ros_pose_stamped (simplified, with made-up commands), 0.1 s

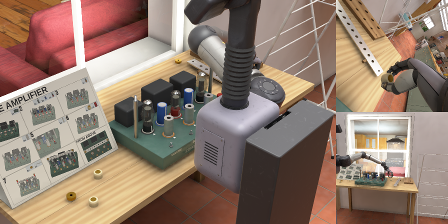R 394 -592 143, -1 0 -100, 3 -100 0, 22, tips 13 21 104, 20 55 105, 5 56 105, -9 35 47. Base. Camera -538 877 1080, 57 -62 -54, -73 -68 2
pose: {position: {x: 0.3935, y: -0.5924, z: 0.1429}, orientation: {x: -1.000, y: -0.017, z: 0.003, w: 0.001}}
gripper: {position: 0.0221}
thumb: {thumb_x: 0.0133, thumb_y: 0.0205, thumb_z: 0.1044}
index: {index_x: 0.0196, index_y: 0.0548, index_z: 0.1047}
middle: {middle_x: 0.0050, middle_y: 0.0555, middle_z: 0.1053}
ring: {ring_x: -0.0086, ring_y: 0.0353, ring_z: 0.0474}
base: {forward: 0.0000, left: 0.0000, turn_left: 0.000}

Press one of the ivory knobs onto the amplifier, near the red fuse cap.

pose: {position: {x: 0.4084, y: -0.5925, z: 0.1437}, orientation: {x: -0.987, y: -0.160, z: 0.003, w: 0.001}}
gripper: {position: 0.0075}
thumb: {thumb_x: 0.0146, thumb_y: 0.0348, thumb_z: 0.1004}
index: {index_x: 0.0189, index_y: 0.0494, index_z: 0.1032}
middle: {middle_x: 0.0046, middle_y: 0.0471, middle_z: 0.1024}
ring: {ring_x: -0.0085, ring_y: 0.0354, ring_z: 0.0472}
base: {forward: -0.0001, left: 0.0002, turn_left: 0.000}
